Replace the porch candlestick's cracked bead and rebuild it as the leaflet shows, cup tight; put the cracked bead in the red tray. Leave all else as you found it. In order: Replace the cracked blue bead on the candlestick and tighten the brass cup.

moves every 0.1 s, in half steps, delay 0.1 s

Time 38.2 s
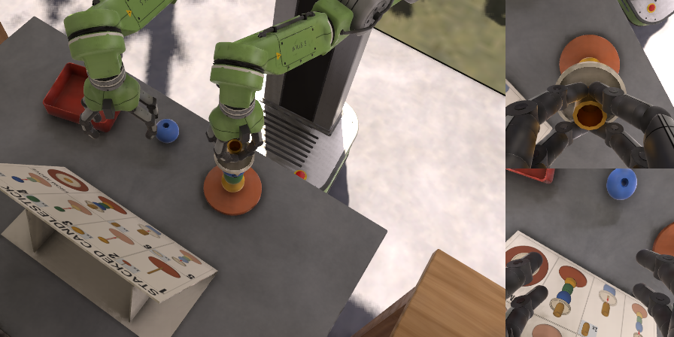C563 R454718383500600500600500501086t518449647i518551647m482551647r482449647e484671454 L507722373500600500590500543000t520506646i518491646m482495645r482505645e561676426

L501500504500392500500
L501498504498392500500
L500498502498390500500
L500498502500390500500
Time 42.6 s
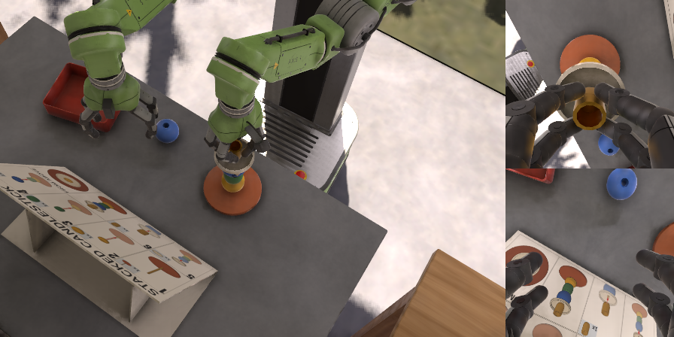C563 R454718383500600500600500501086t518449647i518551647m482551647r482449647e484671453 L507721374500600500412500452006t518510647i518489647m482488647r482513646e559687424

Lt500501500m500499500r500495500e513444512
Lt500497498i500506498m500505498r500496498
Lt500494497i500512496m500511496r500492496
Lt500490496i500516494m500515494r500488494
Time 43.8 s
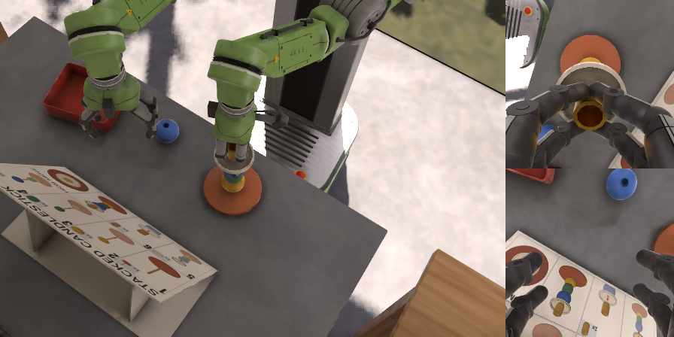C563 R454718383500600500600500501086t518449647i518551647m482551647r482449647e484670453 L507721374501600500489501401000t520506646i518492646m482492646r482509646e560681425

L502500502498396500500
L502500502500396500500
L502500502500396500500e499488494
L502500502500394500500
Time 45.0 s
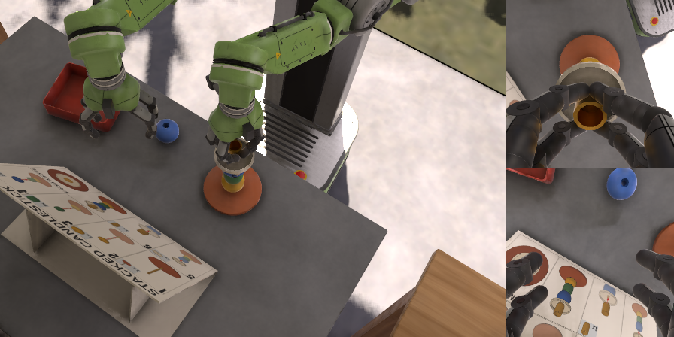C563 R453718383500600500600500501086t518449647i518551647m482551647r482449647e484671453 L507721374500600500581500559000t520506646i518492646m482493646r482509646e561676426

L503500504500394500500e497500496
L502500502500394500500e497498496
L500500502500394500500e497496496
L501500504500396500500e498498498
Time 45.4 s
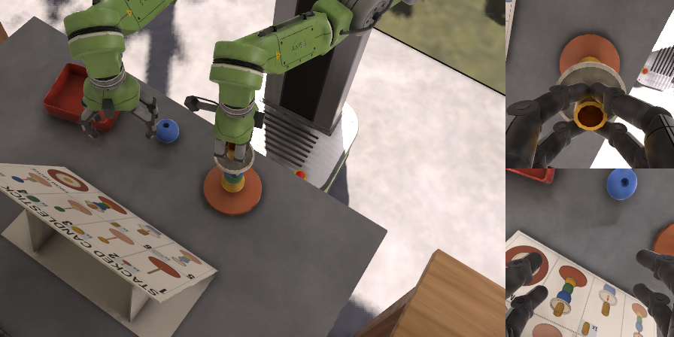C563 R453718383500600500600500501086t518449647i518551647m482551647r482449647e484671453 L507721373500600500516500599000t520506646i518492646m482493646r482509646e561676426

L501500504498396500500e498498498
L500500502498394500500e498498498
L500498502500408500500e497494496
L502496502500436500500
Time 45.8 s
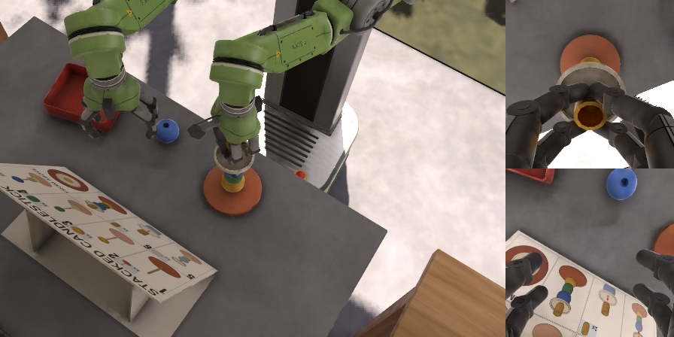C563 R454718383500600500600500501086t518449647i518551647m482551647r482449647e484671453 L507721373500600500444500583000t520506646i518492646m482493646r482509646e561676427

L502494502500464500500
L501498504500486500500
hold
hold
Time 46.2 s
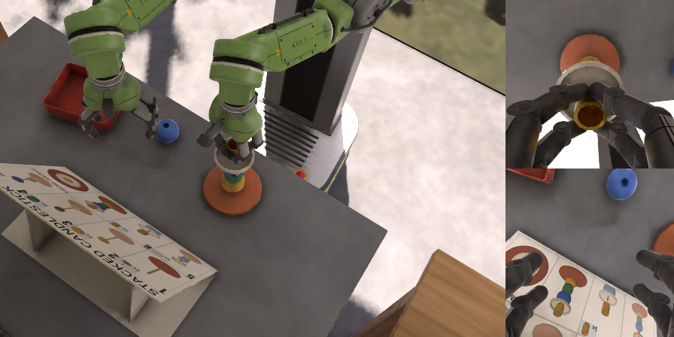C563 R454718383500600500600500501086t518449647i518551647m482551647r482449647e484671453 L507720374500600500426500568000t520506646i518492646m482493646r482509646e561674427

L502500502
L502494502
L502482502e497494496
R515500501 L508472490e496490491
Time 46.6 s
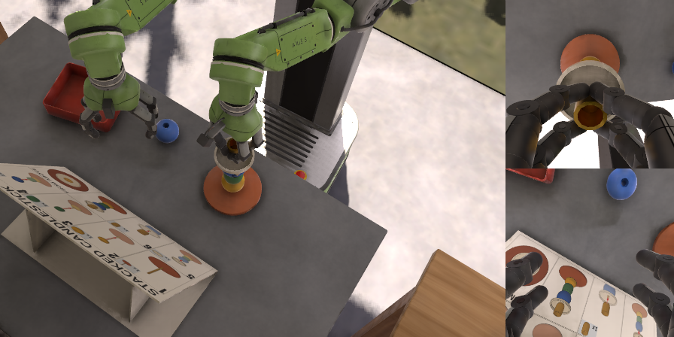C563 R453718383500600500600500501086t518449647i518551647m482551647r482449647e484671453 L507719374500600500427500568000t520506646i518492646m482493646r482509646e561674427

R534502497 L523468471500504500500e498484480
R560504492 L539476449500506500500e504484471
R582504489e516502497 L551490430500510500500e506494460
R597504486e520496496 L557500421500510500500e506500452
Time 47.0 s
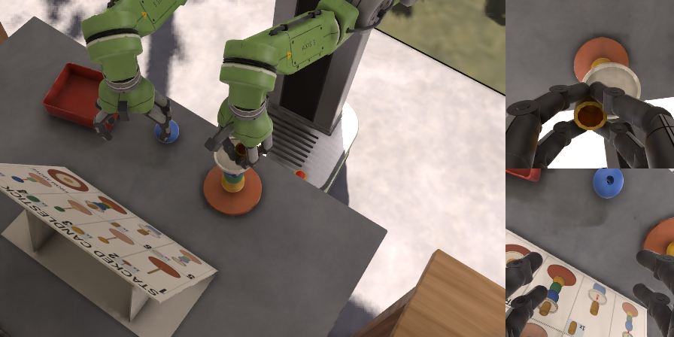C563 R462718382500600500600500501086t518449647i518551647m482551647r482449647e487672454 L512714366500600500429500570000t520506646i518492646m482493646r482509646e562672423

R601504485 L559502418500512500500
R603506487 L557502419498512500500
R603506487 L557502421498512500500
R602504487 L556502423498510500500
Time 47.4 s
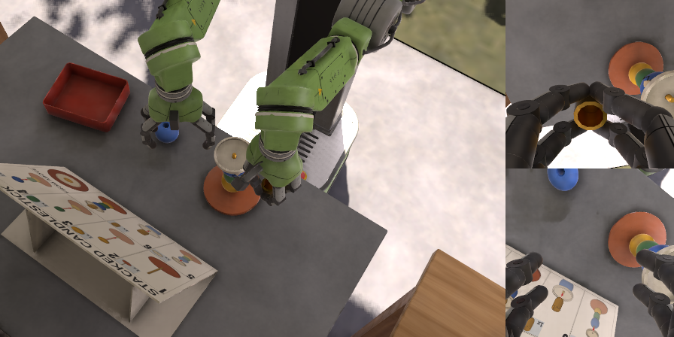C563 R484719378499600500600501501086t518449647i518551647m482551647r482449647e496673454 L524714348500600501435499576000t520506646i518492646m482493646r482509646e564672413

R598504488 L554502426498510500500
R588504490 L547502433498510500500
R570504492500500498500 L538500447498508500500
R544502497 L524500468
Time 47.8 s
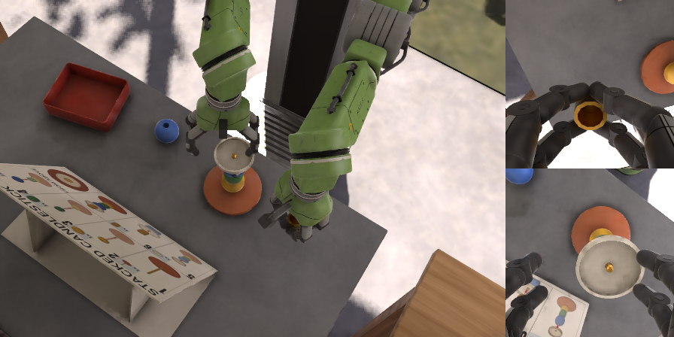C563 R503720375499600500600501501086t518449647i518551647m482551647r482449647e504674451 L535715332500600501441499580000t520506646i518492646m482493646r482509646e566670402

R517502503 L510498488496502499500
R501500504
hold
hold
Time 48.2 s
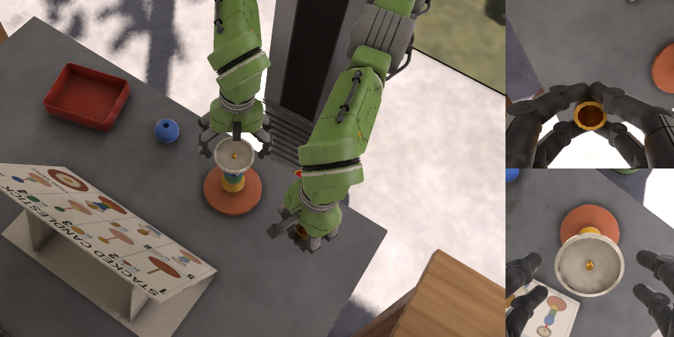C563 R507720375500600500600500501086t518449647i518551647m482551647r482449647e506675451 L537715329500600500442500581000t520506646i518492646m482493646r482509646e567670399

hold
hold
hold
L499500504
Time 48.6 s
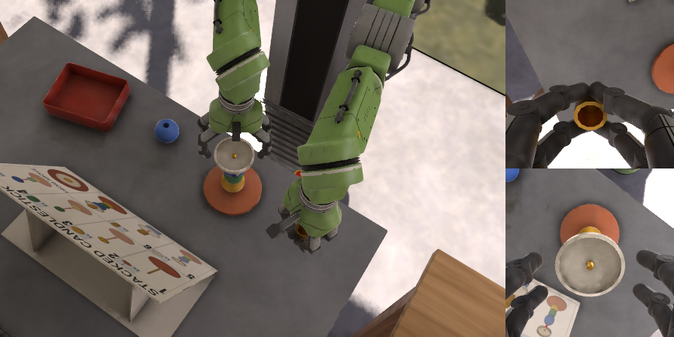C563 R507720374500600500600500501086t518449647i518551647m482551647r482449647e506675451 L537715329500600500442500581000t520506646i518492646m482493646r482509646e567670399

hold
hold
R498502502
R498504502
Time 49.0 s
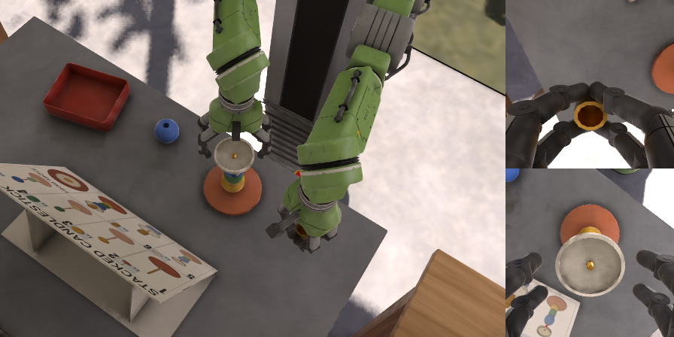C563 R507720375500600500600500501086t518449647i518551647m482551647r482449647e506675451 L537715329500600500442500581000t520506646i518492646m482493646r482509646e567670399

R498516502e499496496 Le499504494
R500530502t500504500i500498500m500498500r500502500
R500536500t500509500i500493500m500493500r500507500
R500536500t500512500i500489500m500489500r500511500
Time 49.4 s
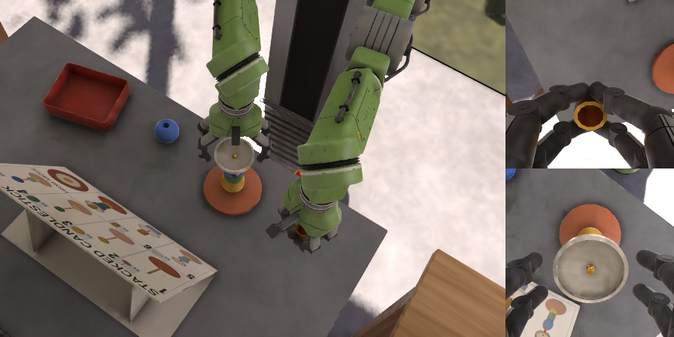C563 R507724374500600500600500501084t518451647i518550647m482550647r482450647e506675451 L537715329500600500442500581000t520506646i518492646m482493646r482509646e567671399

R500524502i500489500m500489500r500511500
Ri500490500m500490500r500510500
Rt500492500i500500499m500500499r500500499
Rt500497499i500495499m500495499r500505499
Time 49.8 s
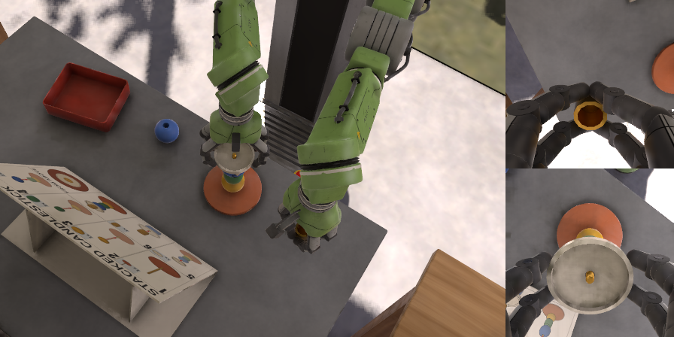C563 R507728374500600500600500501067t518458647i518542647m482542647r482458647e506678451 L537715329500600500442500581000t520506646i518492646m482493646r482509646e567671399

Rt500502500i500491499m500490499r500511499
Rt500508499i500486498m500486498r500516498
hold
hold
Rt500504500i500488499
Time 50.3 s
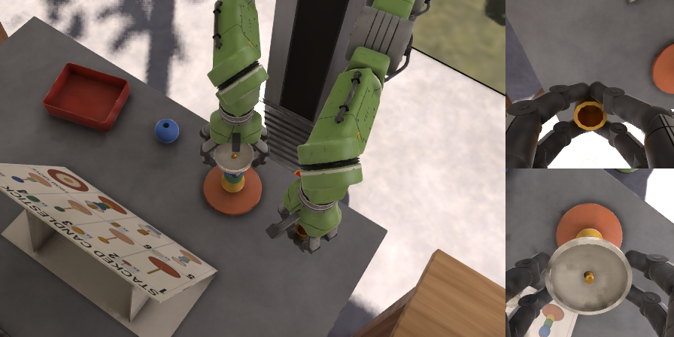C563 R507728374500600500600500501066t518457647i518540646m482540646r482458646e506678451 L537715329500600500442500581000t520506646i518492646m482493646r482509646e567671399

Rm500488499
hold
hold
R497500505
R497498505
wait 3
R497488505
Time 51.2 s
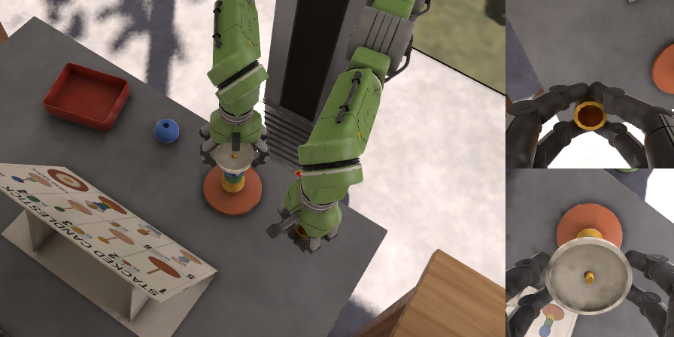C563 R507728374500600500600500501066t519457647i518540646m482540646r482458646e506678451 L537715329500600500442500581000t520506646i518492646m482493646r482509646e567671399

R497476505
R499468504
R495464503
R474464503
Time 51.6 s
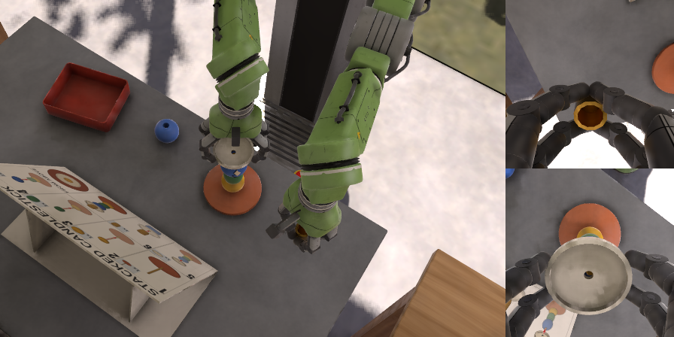C563 R507723374500600500600500501066t519457647i518540647m482540646r482458646e506676451 L537715329500600500442500581000t520506646i518492646m482493646r482509646e567671399

R448470505
R420490506
R406516507
R409550506
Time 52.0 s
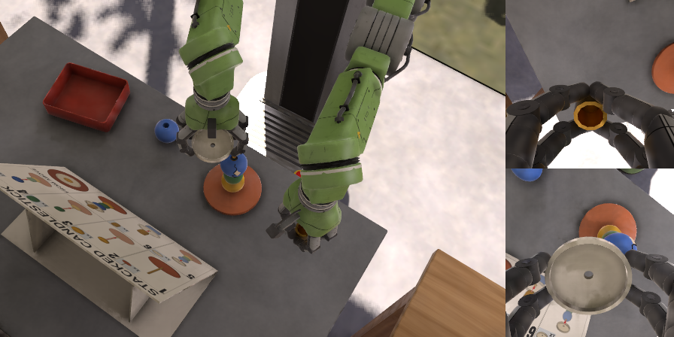C563 R494719375500600500600500501066t519457647i518540647m482540646r482458646e502672451 L537715329500600500442500581000t520506646i518492646m482493646r482509646e567671399

R424574506
R436590505
R442594506
R444596505
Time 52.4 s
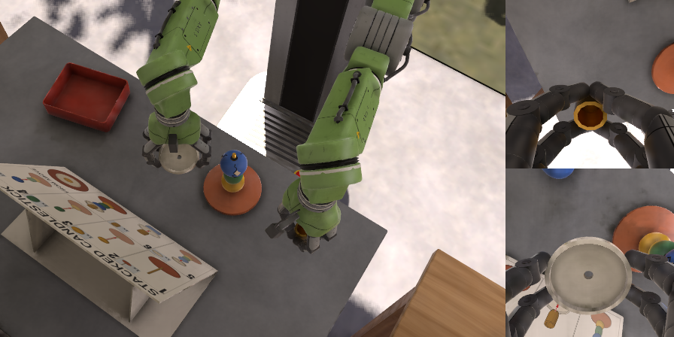C563 R478734375501600500600499501066t519457647i518540647m482540646r482458646e495679451 L537715329500600500442500581000t520506646i518492646m482493646r482509646e567671399

R448596505
R456586505
R466572503
R478558502
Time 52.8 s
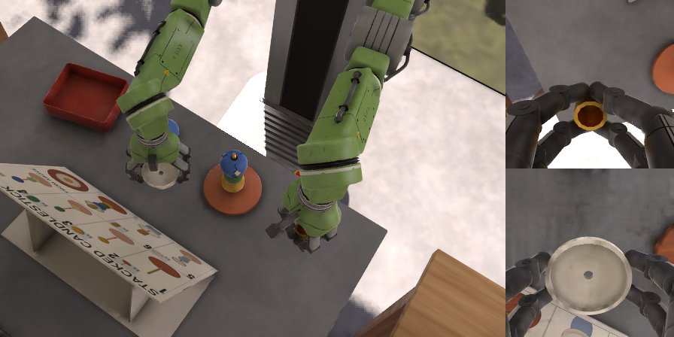C563 R468753376501600501600499501066t519457647i518540647m482540646r482458646e490687450 L537715329500600500442500581000t520506646i518492646m482493646r482509646e567671399

R490548502
R498540502
R500536502
R500522502
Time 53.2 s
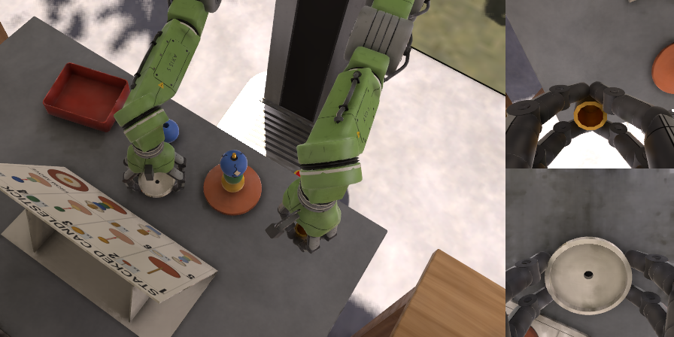C563 R466763376500600500600500501066t519457647i518540647m482540646r482458646e488691449 L537715329500600500442500581000t520506646i518492646m482493646r482509646e567671399

R500508502
hold
R501500504
Rt500503500i500491499m500491499r500511499
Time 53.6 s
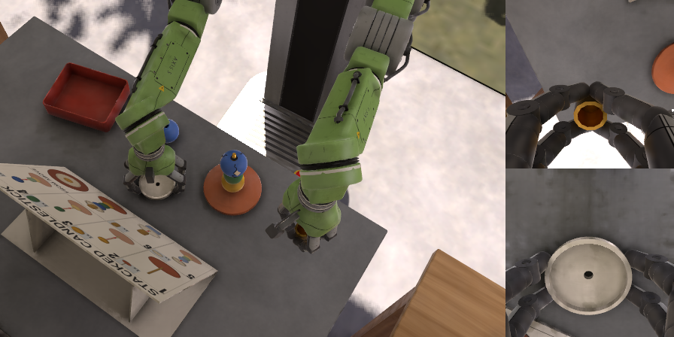C563 R466765375500600500600500501066t519457647i518540647m482540646r482458646e488692449 L537715329500600500442500581000t520506646i518492646m482493646r482509646e567671399

Rt500501500i500497500m500497500r500504500
Rt500499500i500501500m500501500r500499500
Rt500499500r500499500
Rt500498500i500502500m500502500r500498500
Rt500497500i500502500m500502500r500498500
Rt500494500i500508500m500507500r500495500
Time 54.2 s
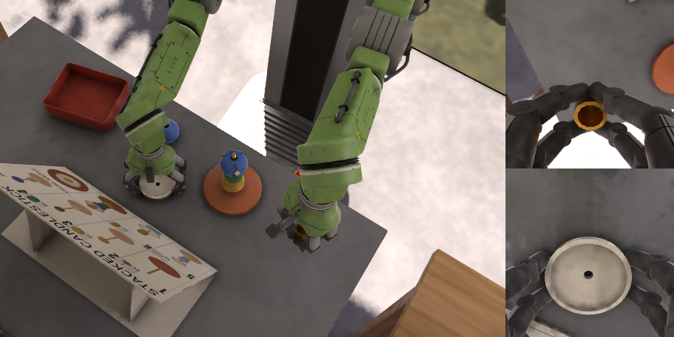C563 R466765376500600500600500501070t519456647i518541647m482542647r482456647e489692449 L537715329500600500442500581000t520506646i518492646m482493646r482509646e567671399

Rt500496500
hold
hold
hold
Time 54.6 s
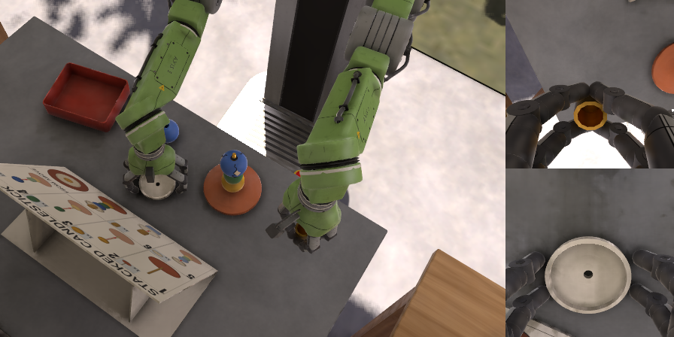C563 R466765376500600500600500501082t519451647i518549647m482548647r482451647e489692449 L537715329500600500442500581000t520506646i518492646m482493646r482509646e567671399

hold
hold
hold
R502502502
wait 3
R500486502
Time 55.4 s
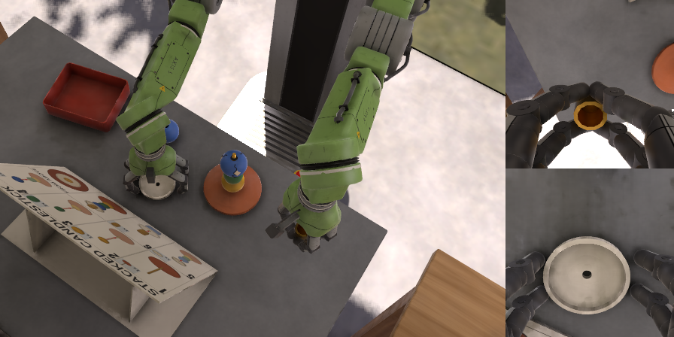C563 R466765376500600500600500501082t519451647i518549647m482548647r482451647e489692449 L537715329500600500442500581000t520506646i518492646m482493646r482509646e567671399

R503470504t500504500i500497500m500497500r500503500
R513444503t500509500i500492500m500491500r500509500
R527424503t500502500i500498500m500498500r500502500
R543410499t500504500i500493500m500493500r500507500
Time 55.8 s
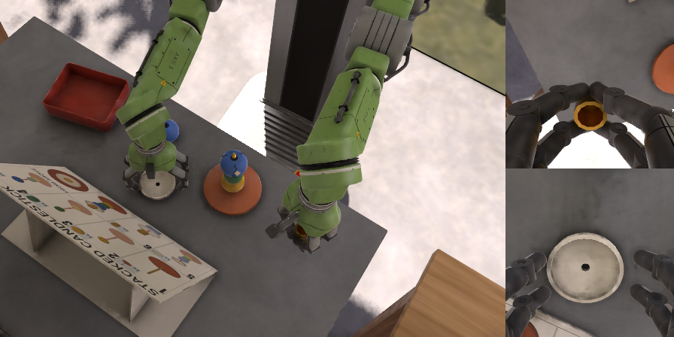C563 R467759376500600500600500501076t519454647i518547647m482546647r482454647e489690450 L537715329500600500442500581000t520506646i518492646m482493646r482509646e567671399

R555408501t500500499i500497500m500497500r500503500e522458496 Le497498496
R559408500t500502500i500495500m500495500r500505500
R563410499t500504500i500496500m500497500r500504500
R569420500t500503500i500496500m500496500r500504500
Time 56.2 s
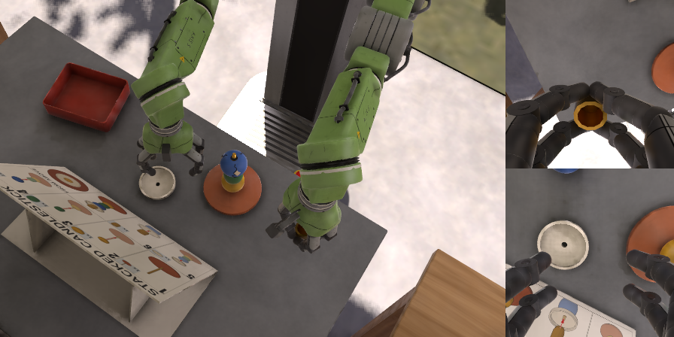C563 R477739375500600499600500501068t519457646i518541647m482540647r482459647e494684452 L537715329500600500442500581000t520506646i518492646m482493646r482509646e567671399

R580428500t500507499i500491499m500491499r500509499
R590446500t500501500i500499500m500499500r500501500
R594462499t500501500
R582480502
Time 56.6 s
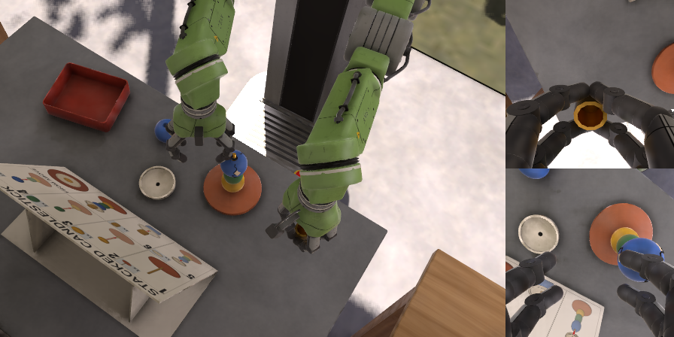C563 R494724374500600499600500501056t519463646i518535646m482534646r482466646e501677451 L537715329500600500442500581000t520506646i518492646m482493646r482509646e567671399

R562492502
R533498501m500501500
hold
hold
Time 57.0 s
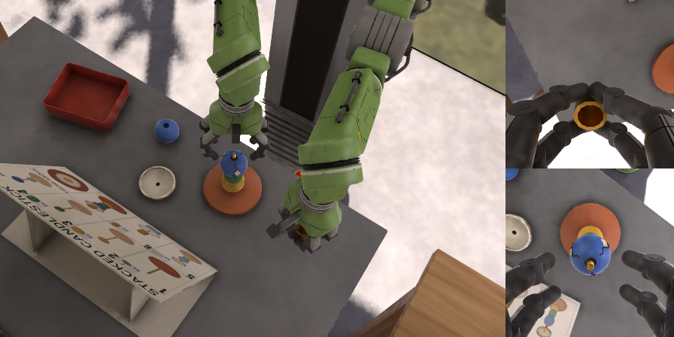C563 R507721374500600500600500501060t519462646i518538647m482537647r482463647e506676450 L537715329500600500442500581000t520506646i518492646m482493646r482509646e567671399

hold
hold
hold
R501520504
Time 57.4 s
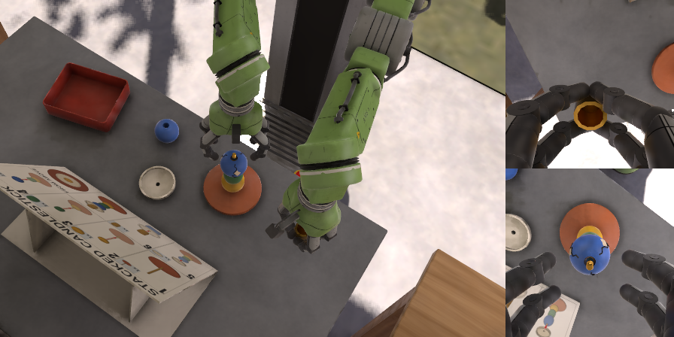C563 R507721374500600500600500501060t519462646i518538647m482538647r482463647e506676450 L537715329500600500442500581000t520506646i518492646m482493646r482509646e567671399

R499540504
R499552504
R498554502t500503500i500497500m500497500r500503500
R498552502t500508500i500492500m500492500r500508500
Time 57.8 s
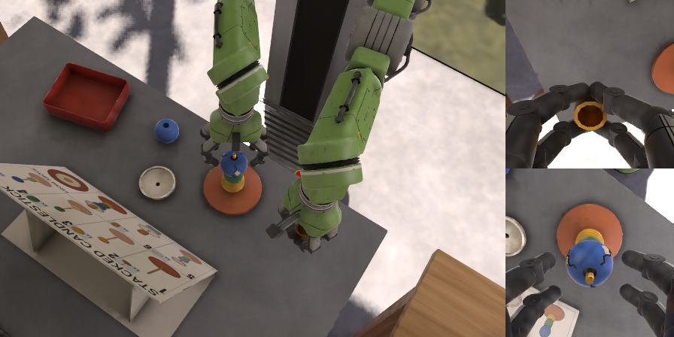C563 R507729374500600500600500501060t519462646i518538647m482538647r482463647e506680450 L537715329500600500442500581000t520506646i518492646m482493646r482509646e567671399

R499546504t500512500i500488500m500488500r500512500
R501528504t500512500i500488500m500488500r500512500
Rt500502500i500497500m500497500r500503500
Rt500502499i500495498m500493498r500505498
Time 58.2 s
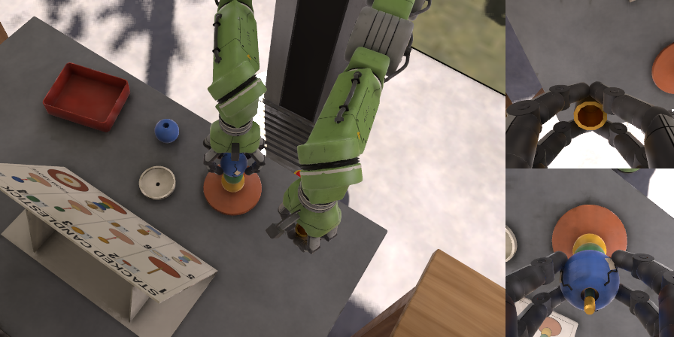C563 R507737374500600500600500501038t519473647i518527647m482529647r482472647e506685451 L537715329500600500442500581000t520506646i518492646m482493646r482509646e567671399

Rt500503498i500494497m500491497r500508497
Ri500494498
Rt500505499i500494499r500509498
Rt500506499i500493499m500491498r500510498
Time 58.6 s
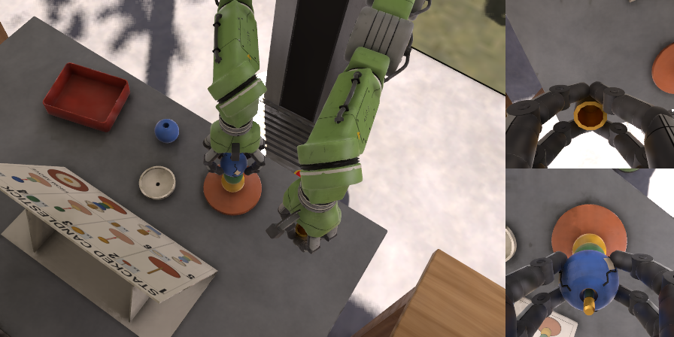C563 R507737374500600500600500501038t519473646i518526646m482528646r482472646e506685451 L537715329500600500442500581000t520506646i518492646m482493646r482509646e567671399

Rt500507498i500492498m500489497r500512497
hold
hold
Ri500491498
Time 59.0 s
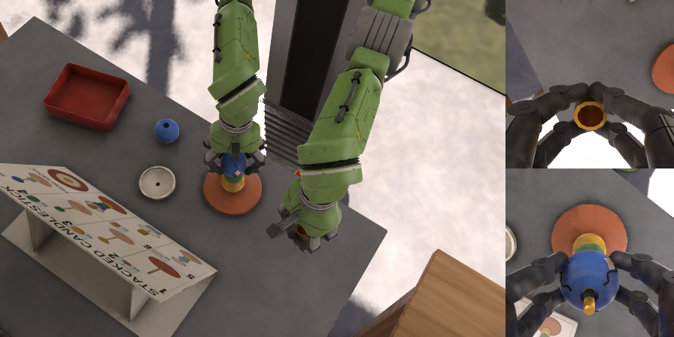C563 R507737374500600500600500501036t519474646i518526646m482528646r482473646e506685451 L537715329500600500442500581000t520506646i518492646m482493646r482509646e567671399

R498496502t499505499
R498480502
R499462504
R501446504
R499436504
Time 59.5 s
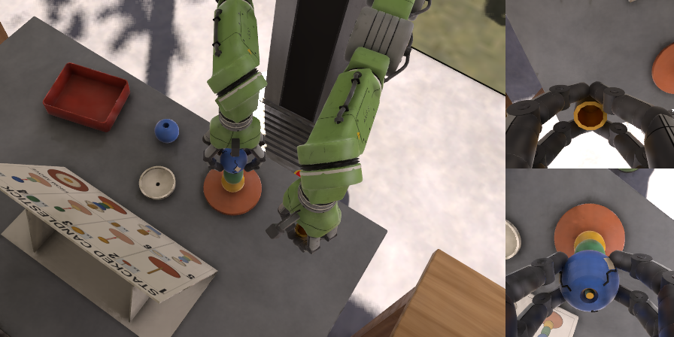C563 R507732374500600500600500501036t518473646i518526646m482528646r482473646e506683451 L537715329500600500442500581000t520506646i518492646m482493646r482509646e567671399

R498430502
R495434505
R472456522502504500500
R445480542500506500500
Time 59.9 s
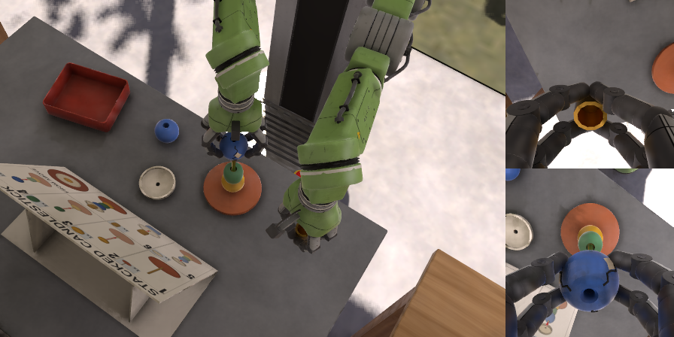C563 R506718374500600499600500501036t518473646i518526646m482527646r482473646e506676450 L537715329500600500442500581000t520506646i518492646m482493646r482509646e567671399

R426508556500508500500
R415524562502510500500
R413534565502512500500
R413534563502512500500
